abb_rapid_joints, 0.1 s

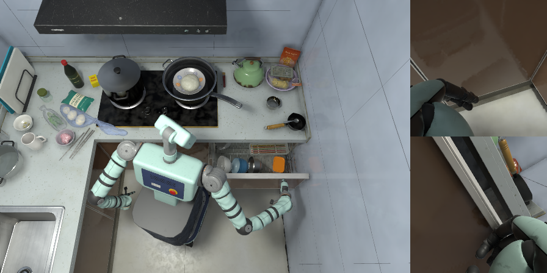R joints -25 43 38 85 126 -51 -70, 297 -637 683, 37 -13 -92, 91 23 34, 5, tips 15 27 90, 15 52 91, 5 37 62. L joints -52 26 -30 92 98 45 28, -61 329 484, 62 -10 -78, 41 -80 43, 81, tips 13 10 103, 18 -89 104, 3 -89 105. Torso joints 141. Base. Camera -303 -323 2390, 40 14 -91, 34 -94 0
T_ROB_R: MoveAbsJ [-24.6,43.0,38.4,84.7,125.5,-50.7,-70.1], vmax, fine, tool0;
T_ROB_R: g_MoveTo 4.8;
T_ROB_R: Set_thumb [14.8,26.9,90.4];
T_ROB_R: Set_index [14.8,52.1,91.4];
T_ROB_R: Set_middle [5.2,36.6,62.0];
T_ROB_L: MoveAbsJ [-52.3,25.8,-29.6,91.9,97.7,44.8,27.8], vmax, fine, tool0;
T_ROB_L: g_MoveTo 80.6;
T_ROB_L: Set_thumb [12.7,10.3,103.3];
T_ROB_L: Set_index [17.8,-89.0,104.3];
T_ROB_L: Set_middle [3.4,-89.5,105.3];
Set_torso [141.3];
Set_base [0.0,0.0,0.0];

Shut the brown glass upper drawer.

T_ROB_R: MoveAbsJ [-19.5,45.2,34.5,84.6,123.7,-48.4,-69.3], vmax, fine, tool0;
T_ROB_R: g_MoveTo 6.3;
T_ROB_R: Set_thumb [14.7,26.8,90.4];
T_ROB_R: Set_index [14.8,55.9,91.6];
T_ROB_R: Set_middle [5.2,36.6,62.1];
T_ROB_L: MoveAbsJ [-52.4,25.9,-29.5,92.1,97.8,44.9,27.7], vmax, fine, tool0;
Set_torso [140.1];
Set_base [0.0,-0.1,0.0];
